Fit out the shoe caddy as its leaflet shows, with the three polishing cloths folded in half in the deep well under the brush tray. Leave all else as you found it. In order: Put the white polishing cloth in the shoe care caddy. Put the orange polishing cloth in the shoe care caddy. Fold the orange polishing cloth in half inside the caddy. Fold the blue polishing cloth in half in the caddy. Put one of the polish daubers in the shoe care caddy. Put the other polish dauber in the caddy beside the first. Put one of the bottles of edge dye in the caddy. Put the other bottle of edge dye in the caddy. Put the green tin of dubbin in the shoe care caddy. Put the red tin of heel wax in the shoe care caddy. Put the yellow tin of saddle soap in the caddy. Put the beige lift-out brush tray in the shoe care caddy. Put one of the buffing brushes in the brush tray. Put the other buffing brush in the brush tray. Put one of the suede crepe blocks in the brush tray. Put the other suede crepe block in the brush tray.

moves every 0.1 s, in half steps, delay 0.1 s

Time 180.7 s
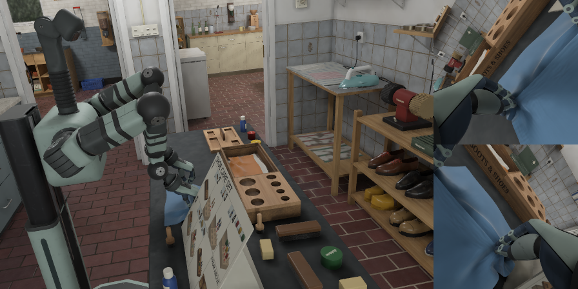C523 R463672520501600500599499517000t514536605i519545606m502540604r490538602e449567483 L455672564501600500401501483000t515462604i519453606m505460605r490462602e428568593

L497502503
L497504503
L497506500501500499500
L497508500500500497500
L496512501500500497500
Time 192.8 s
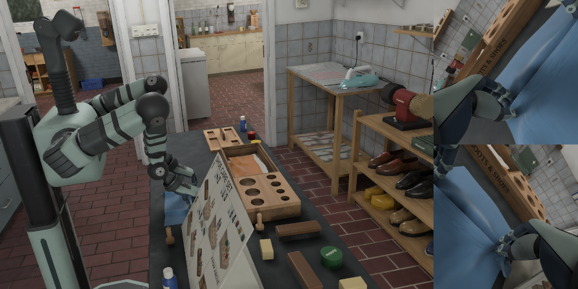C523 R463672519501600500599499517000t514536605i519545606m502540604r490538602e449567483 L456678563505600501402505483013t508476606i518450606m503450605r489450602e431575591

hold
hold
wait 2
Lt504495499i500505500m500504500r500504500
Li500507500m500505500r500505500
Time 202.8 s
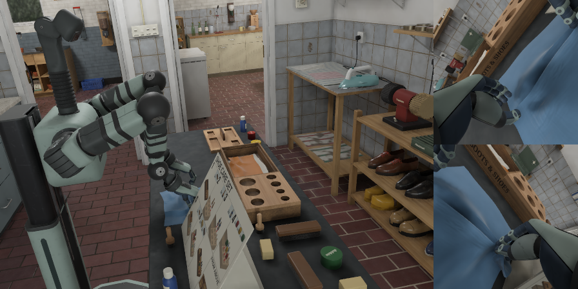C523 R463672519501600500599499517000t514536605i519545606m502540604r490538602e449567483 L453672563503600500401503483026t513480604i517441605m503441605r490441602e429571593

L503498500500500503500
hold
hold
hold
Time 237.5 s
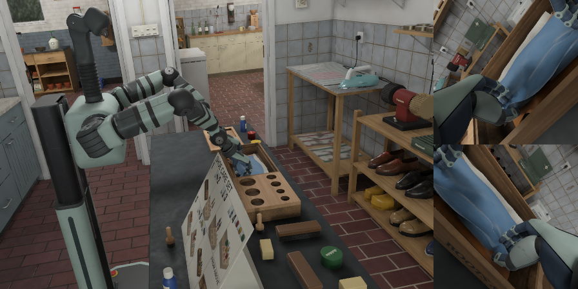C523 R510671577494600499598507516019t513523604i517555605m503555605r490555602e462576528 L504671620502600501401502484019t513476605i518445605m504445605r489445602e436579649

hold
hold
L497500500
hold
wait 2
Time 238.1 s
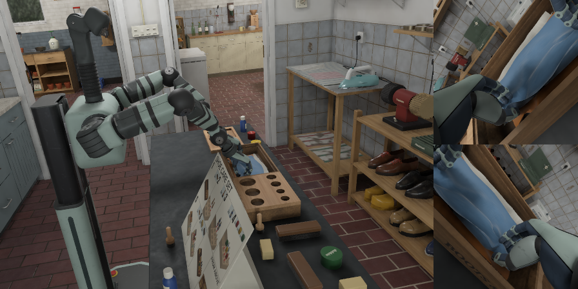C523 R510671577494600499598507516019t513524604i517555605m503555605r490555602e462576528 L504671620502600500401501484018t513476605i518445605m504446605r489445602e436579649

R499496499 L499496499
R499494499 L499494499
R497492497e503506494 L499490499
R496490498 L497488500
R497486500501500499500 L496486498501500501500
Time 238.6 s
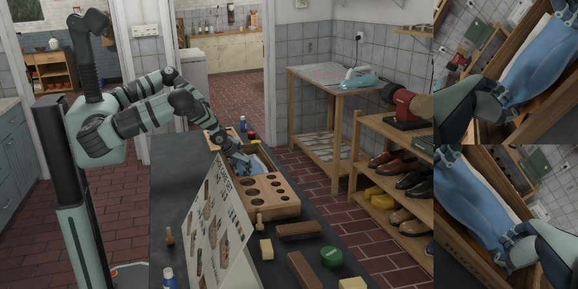C523 R510670577494600499598507516019t513524604i517555605m503555605r490555602e462576527 L504670620502600500401501484018t513476605i518445605m504446605r489445602e436579649

R497482500 L496484498
R499484499 L496484498
R499488499 L497486500499500501500
R499492499499500499500 L499490499
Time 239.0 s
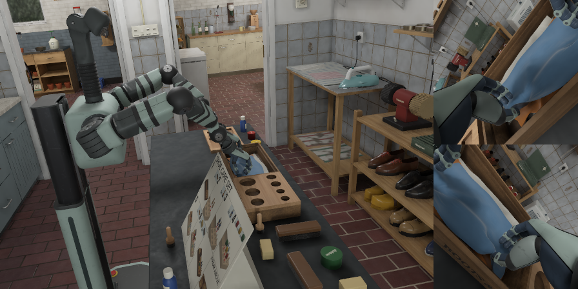C523 R510667577494600499599506516019t513524604i517555605m503555605r490555602e461574526 L504667620501600500401501484018t513476605i518445605m504446605r489445602e435577649

R497494500 L499494499
R497496500
R499498499501500499500
L497498500
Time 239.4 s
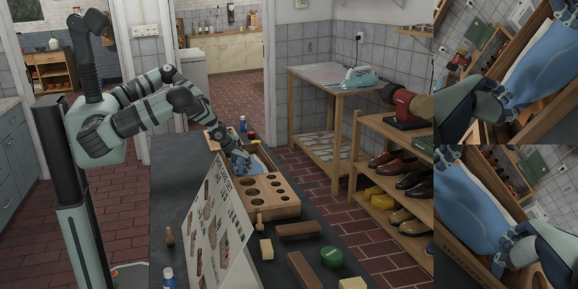C523 R510666577495600499599505516019t513524604i517555605m503555605r490555602e461573526 L504666620500600500401500484018t513476605i518445605m504446605r489445602e435576650

hold
hold
R497498500
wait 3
R496494498 L499498499500500506500t500503500i500497500m500496500r500497500
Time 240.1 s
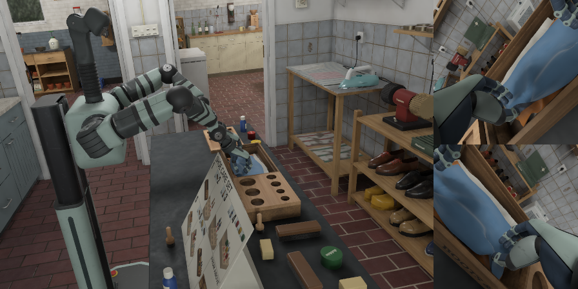C523 R510666577495600499599505516019t513524604i517555605m503555605r490555602e461574526 L504666620500600500401500484018t513476605i518445605m504446605r489445602e435576650

R496490498 L499496501500500511500t500507500i500493500m500493500r500493500
R499486499 L499494501498500516500t500509500i500492500m500491500r500492500
R499484499 L497492503497500520500r500494500
R499482499 L498492504497500523500
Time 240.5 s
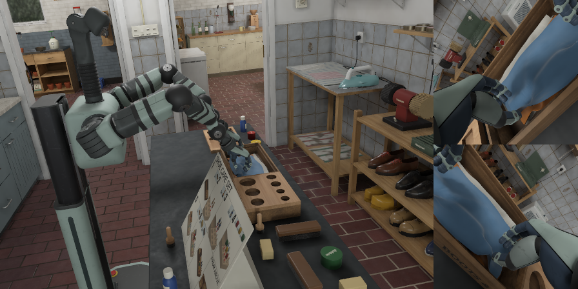C523 R510664577495600499599505516019t513524604i517555605m503555605r490555602e461572526 L503666620491600498402490484032t513483605i518438605m504438605r489438602e435576648

R499480499500500497500 L498492504497500523500
R497480497 L497494503498500521500
R496482498 L496496501497500520500
R496482498501500499500 L490496501497500517500
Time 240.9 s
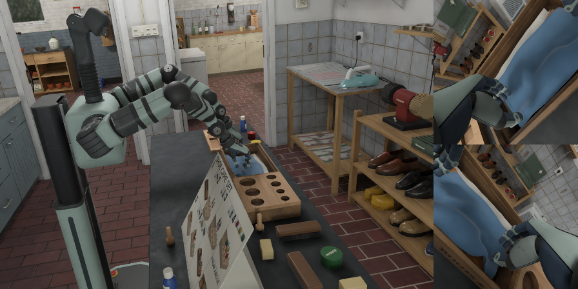C523 R510660577496600499599504516019t513524604i517555605m503555605r490555602e460570525 L503665621474597496405474484036t513485605i518437605m504436605r489436602e437575645

R494482497500500497500 L484494501498500516500
R490482496500500497500 L480494499498500513500
R490482496502500496500 L477496497500500511500
R492482497 L479496498500500508500
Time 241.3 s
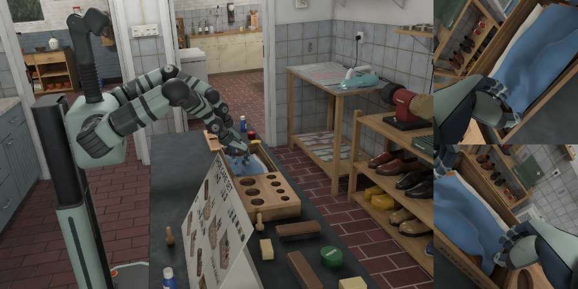C523 R509657576498600500599502516019t513524604i517555605m503555605r490555602e459567524 L499664621464593494408463485036t513485605i518437605m504436605r489436602e438575643

R490484496500500497500 L482494498500500506500
R490484493 L484486498500500500500
R487486493 L489480500502500493500
R486486491 L492476500500500489500
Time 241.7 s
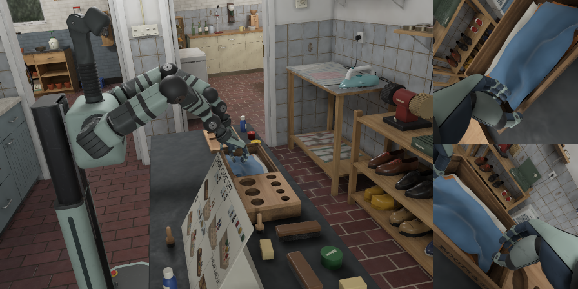C523 R508654575500600500599500516019t513524604i517555605m503555605r490555602e458564522 L496662621461592494409460485036t513485605i518437605m504436605r489436602e437574643

R486486491 L493476498502500487500
R486486491 L496474498502500487500
R486488491 L494476497502500487500e488492517
R489486491 L494476497502500487500
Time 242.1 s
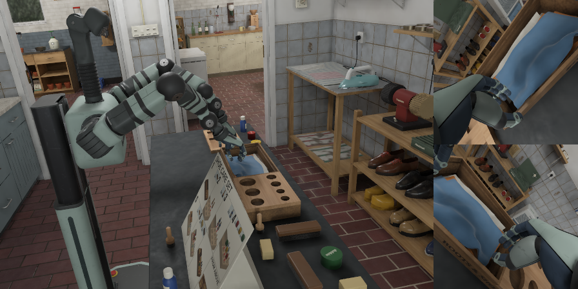C523 R505651573500600500599500516019t513524604i517555605m503555605r490555602e456561520 L496657621470595495406470484036t513485605i518437605m504436605r489436602e434569647

R487486493 L493478498502500487500
R487490493 L494480500502500490500
R492492494 L496484498502500493500
hold
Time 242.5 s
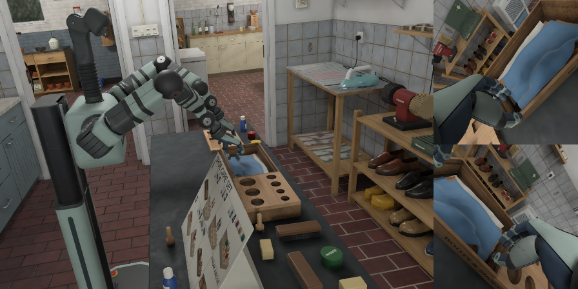C523 R503649572500600500599500516019t513524604i517555605m503555605r490555602e455559518 L495653621478597496404478484036t513485605i518437605m504436605r489436602e430567650

hold
hold
hold
R496498498 L497498500 B499500500
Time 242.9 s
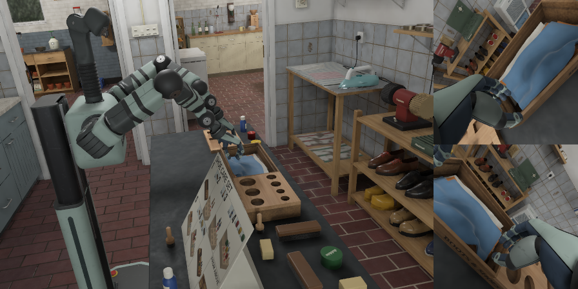C523 R503648572500600500599500516019t513524604i517555605m503555605r490555602e455559518 L495652621479598497404479484036t513485605i518437605m504436605r489436602e430566651

B493496500
B481490500
B467484500
B456479500
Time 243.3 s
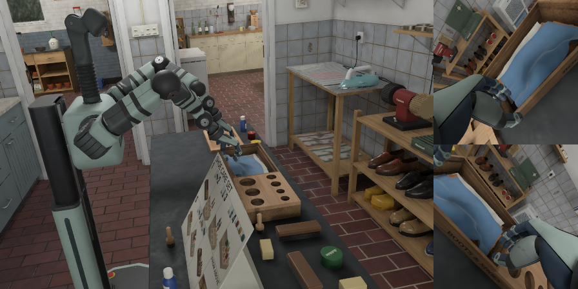C523 R499649569499600499599501516019t513524604i517555605m503555605r490555602e452558515 L491653618479598496404478484036t513485605i518437605m504436605r489436602e427566648

B450476500
B448475500
B452477500
R506504503 L506506503500500500500 B459480500
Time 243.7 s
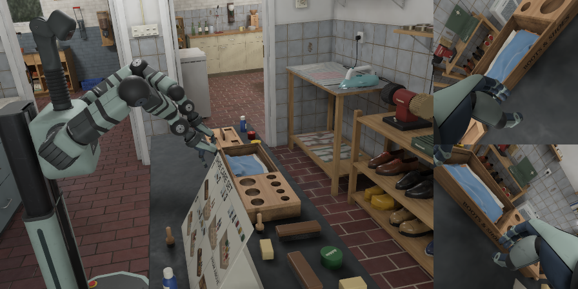C523 R480648555500600500599500516019t513524604i517555605m503555605r490555602e433558501 L472651604480598497403479484036t513485605i518437605m504436605r489436602e408566635

B468484500
B481490500
L500500503 B493497500
hold
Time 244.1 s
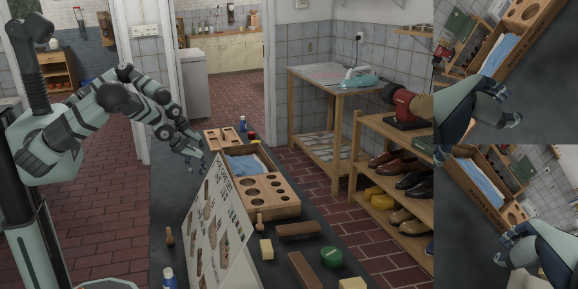C523 R467648544500600500599500516019t513524604i517555605m503555605r490555602e420559492 L459652594480598497403480484036t513485605i518437605m504436605r489436602e396567624

hold
hold
hold
hold
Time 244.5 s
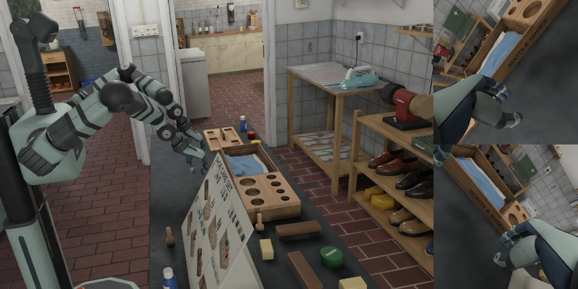C523 R469649546500600500599500516019t513524604i517555605m503555605r490555602e420559492 L461653595479598497404479484036t513485605i518437605m504436605r489436602e395566625

hold
hold
hold
hold
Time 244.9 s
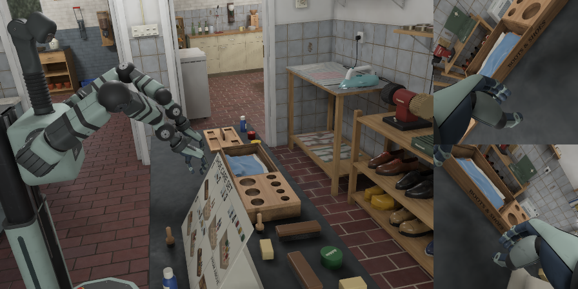C523 R468648545500600500599500516019t513524604i517555605m503555605r490555602e420559492 L460652595480598497403479484036t513485605i518437605m504436605r489436602e395566625

R496496498 L496496498
R496484498e501490501 L496484498e503490497
R499468499e501474501 L499468499e503474497
R499456499e501462501 L499454499e503462497
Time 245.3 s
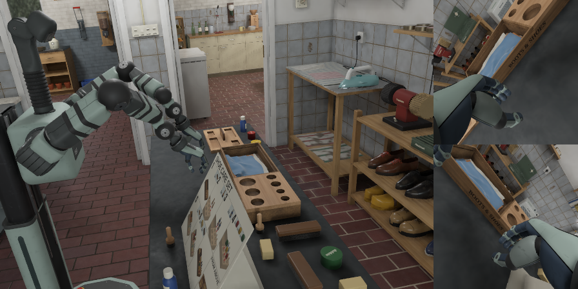C523 R468646546500600500599500516019t513524604i517555605m503555605r490555602e420557492 L460650595479598497403479484036t513485605i518437605m504436605r489436602e395565625

R499450499e500458500 L497448500e500456497
R497452500e500460500 L497452500e500458497
R497456500e501462501 L499458499e503464497
R499466499e504466502 L499466499e506468497
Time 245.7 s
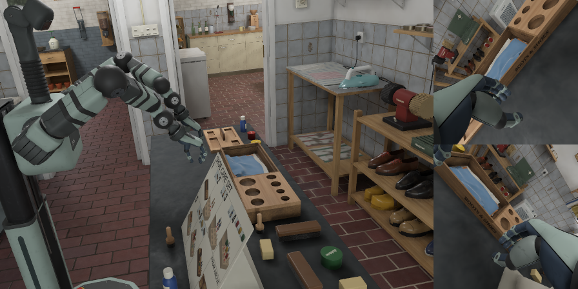C523 R468637546500600500599500516019t513524604i517555605m503555605r490555602e420548492 L460640595480598497403479484036t513485605i518437605m504436605r489436602e395555625

R499478499e507476504 L499480499e507476499
hold
hold
L497498500
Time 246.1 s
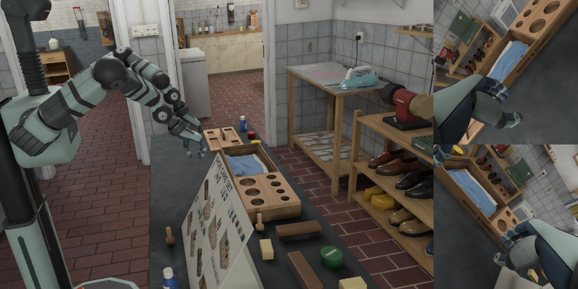C523 R468632546500600500599500516019t513524604i517555605m503555605r490555602e420542492 L460636595479598497403479484036t513485605i518437605m504436605r489436602e395550625

hold
hold
R493500493500502500500t500496500i500504500m500504500r500504500
R489502483500504500500t500493500i500508500m500507500r500508500
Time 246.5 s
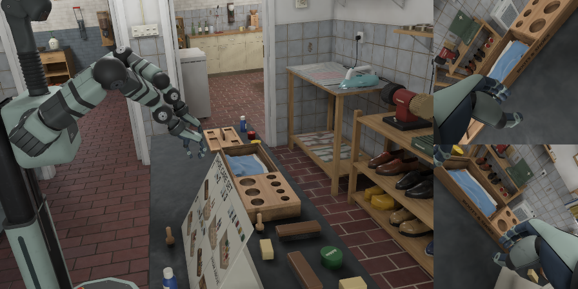C523 R468632545500600500599500516019t513524604i517555605m503555605r490555602e420542492 L460636595479598497403479484036t513485605i518437605m504436605r489436602e395550625

R482502470500506500500t500491500i500509500m500509500r500509500
R476504460500508500500
R467506448500510500500
R465508440500514500500
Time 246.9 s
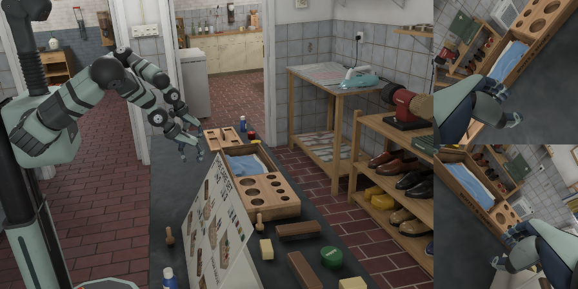C523 R464633538500600500599500511036t512515605i518564605m503564605r490564602e420541489 L460636595479598497403479484036t513485605i518437605m504436605r489436602e395550625

R462510437500514500500
R462510437500514500500
R463510435500514500500
R466512435500514500500
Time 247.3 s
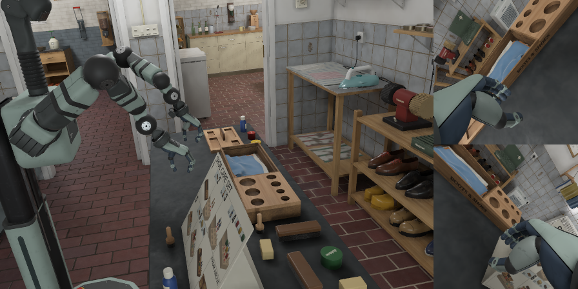C523 R456636524500600500600500500037t512514604i518564605m503565605r490565602e418539481 L460636595479598497403479484036t513485605i518437605m504436605r489436602e395550625

R470514437500512500500
R475516436500512500500e498512458
R480520433500512500500e498518452
R486522430499510501500e497520450
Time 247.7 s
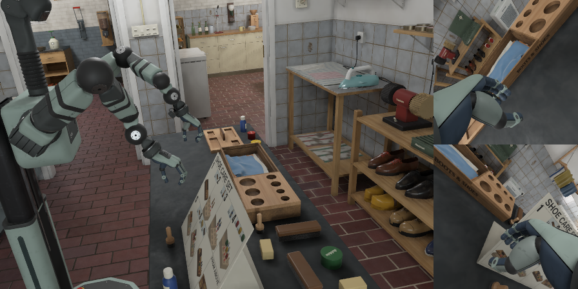C523 R451639510500600501600500490037t512514604i518564605m503565605r490565602e417539472 L460636595479598497403479484036t513485605i518437605m504436605r489436602e395550625

R488522432497508500500e496518449
R489522433499510499500e493522446
R489524433500510500500e489526442
R489524433500510500500e485528437
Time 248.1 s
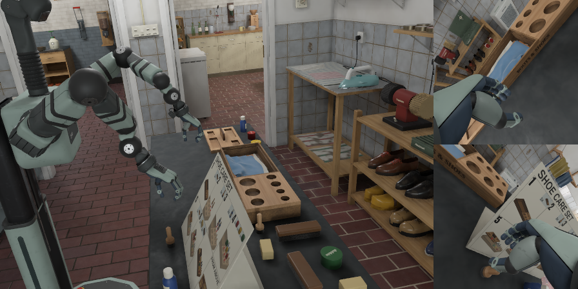C523 R449644495500600500599500483037t512514604i518564605m503565605r490565602e416544461 L460636595479598497403479484036t513485605i518437605m504436605r489436602e395550625

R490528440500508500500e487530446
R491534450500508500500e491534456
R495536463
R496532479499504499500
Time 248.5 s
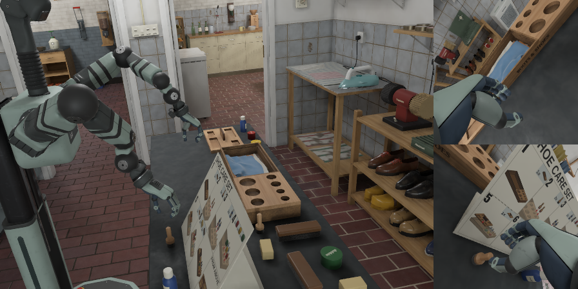C523 R447652482500600500597500477037t512514604i518564605m503565605r490565602e413550448 L460636594479598497403479484036t513485605i518437605m504436605r489436602e395550625

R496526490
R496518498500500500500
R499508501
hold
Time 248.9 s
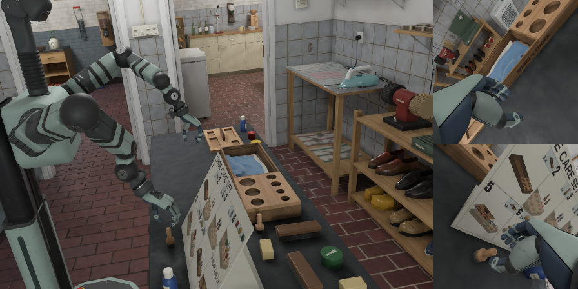C523 R447657480500600500597500476037t512514604i518564605m503565605r490565602e414555446 L460636595479598497403479484036t513485605i518437605m504436605r489436602e395550625

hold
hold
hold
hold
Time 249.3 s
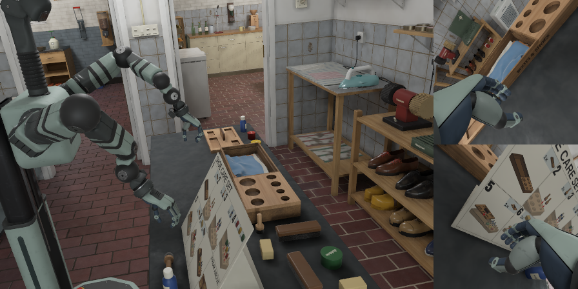C523 R447657480500600500597500476037t512514604i518564605m503565605r490565602e414555446 L460636594479598497403479484036t513485605i518437605m504436605r489436602e395550625

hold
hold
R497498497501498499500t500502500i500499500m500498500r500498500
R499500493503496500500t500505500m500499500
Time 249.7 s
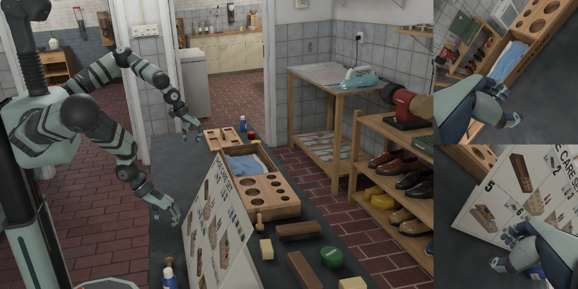C523 R447657480500600500597500476037t512514604i518564605m503565605r490565602e414555446 L460636595479598497403479484036t513485605i518437605m504436605r489436602e395550625

R498500486506496500500t501509499i500496500m500498500
R499500479507492499500t500501500i500500501m500499500
R501500475510490499500t500498500i500499500
R501500472513488499500i500501500
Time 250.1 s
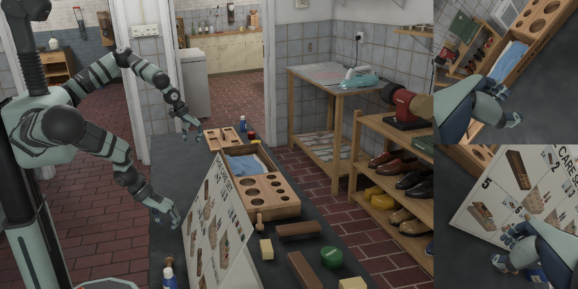C523 R447658477500600505598501481030t513520604i518563606m503563605r490563602e407559436 L460636595479598497403479484036t513485605i518437605m504436605r489436602e395550625

R499500470513488499500t500497500
R501500469511488497500
R501500475511488497500
R499504484510490499500e445548475
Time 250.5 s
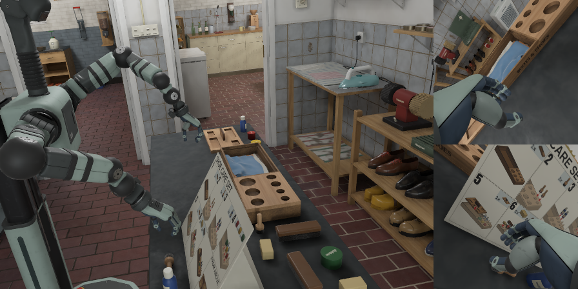C523 R448658470500599515599501490034t513516604i518563605m503563605r490563602e388570420 L460636594479598497403479484036t513485605i518437605m504436605r489436602e395550625

R499504484508490500500e480496494
R501500477510490499500e494454503
R499500470511488497500e504444510
R498502469513488499500e508454512
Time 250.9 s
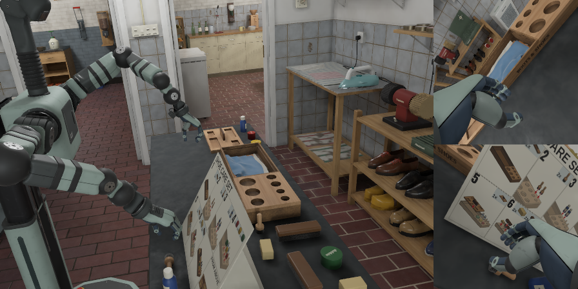C523 R449659466499597523600501498034t513516604i518563605m503563605r490563602e381572417 L460636595479598497403479484036t513485605i518437605m504436605r489436602e395550625

R498504469513488499500e505472509
R499504470511490500500e506488506
R501506472510490499500e506496503
R499510473507492499500e507502502
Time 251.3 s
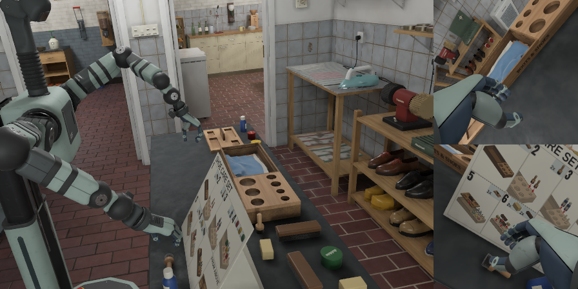C523 R449660460497595530600501506034t513516604i518563605m503563605r490563602e382564419 L460636594479598497403479484036t513485605i518437605m504436605r489436602e395550625

R499516476504496499500e510506502
R498520477503498500500e513512502
R498522480e517514503
R498522483e513514502
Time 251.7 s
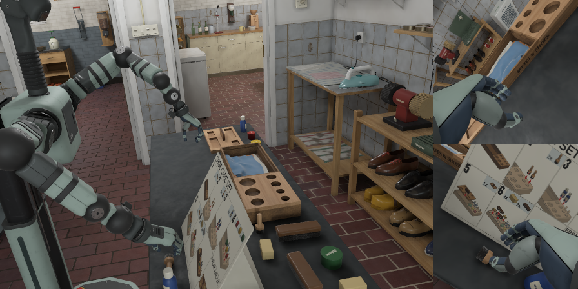C523 R450664454496594534599500511034t513516604i518563605m503563605r490563602e384564420 L460636594479598497403479484036t513485605i518437605m504436605r489436602e395550625

R498518486e508514500
R497512489
R497506494
hold
